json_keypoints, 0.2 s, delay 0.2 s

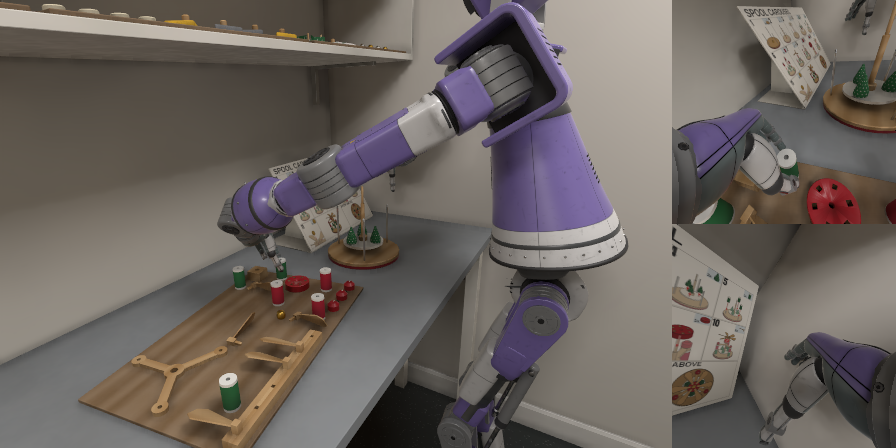R 490 -400 172, 27 -32 -91, 59 -69 42, 96, tips 15 -12 123, 21 106 124, 4 106 125, -13 107 122. L 541 177 57, -28 -27 -92, -69 72 0, 27, tips 15 -18 124, 15 -75 126, 6 -44 74, -10 -40 66. Base. Camera -135 899 501, 53 -78 -33, -84 -54 -4
{"right": {"points": [457.7, -361.0, 281.0, 455.9, -359.6, 147.7, 524.0, -439.8, 196.4], "thumb": [14.9, -12.1, 123.0], "index": [21.1, 105.7, 124.2], "middle": [4.0, 106.3, 125.3], "ring": [-12.5, 106.7, 121.6]}, "left": {"points": [575.0, 209.7, 167.0, 524.8, 194.3, 56.6, 557.1, 160.6, 56.5], "thumb": [15.4, -17.7, 124.4], "index": [14.7, -75.4, 125.8], "middle": [6.5, -43.6, 73.8], "ring": [-10.0, -40.3, 66.0]}, "base": [0.0, 0.0, 0.000]}

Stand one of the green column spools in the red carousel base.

{"right": {"points": [457.7, -361.0, 280.8, 455.8, -359.6, 147.5, 524.0, -439.9, 196.2], "thumb": [14.9, -12.0, 123.1], "index": [21.1, 105.6, 124.2], "ring": [-12.6, 106.7, 121.6]}, "left": {"points": [575.1, 209.8, 167.1, 528.1, 191.2, 56.6, 554.0, 164.2, 56.5], "thumb": [14.3, -22.7, 124.4], "index": [14.8, -67.1, 125.9], "middle": [6.4, -43.9, 73.4], "ring": [-9.9, -40.4, 65.5]}, "base": [-0.1, 0.2, 0.000]}
